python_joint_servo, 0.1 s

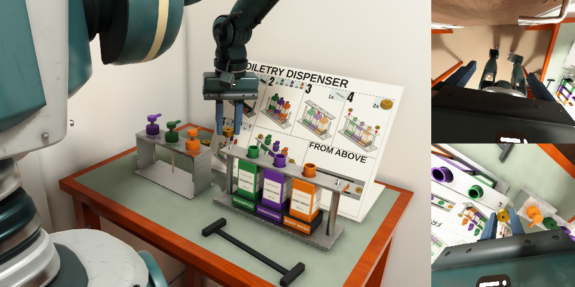R joints 38 123 -81 128 -90 45 -141, 178 -491 930, 2 0 -100, 52 85 1, 26. L joints 167 9 -138 129 -20 50 -126, 279 74 1136, 0 0 -100, 0 -100 0, 110. Torso joints 452. Base. Camera -427 11 1257, 72 -55 -42, -61 -79 1
right.servo_j([0.662, 2.138, -1.408, 2.229, -1.578, 0.781, -2.457])
right.gripper.move(0.026)
left.servo_j([2.917, 0.159, -2.403, 2.245, -0.354, 0.865, -2.193])
left.gripper.move(0.110)
torso.move(0.452)
base.move(0.000, 0.000, 0.000)

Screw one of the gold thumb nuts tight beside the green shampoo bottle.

right.servo_j([0.652, 2.158, -1.446, 2.256, -1.608, 0.742, -2.444])
right.gripper.move(0.021)
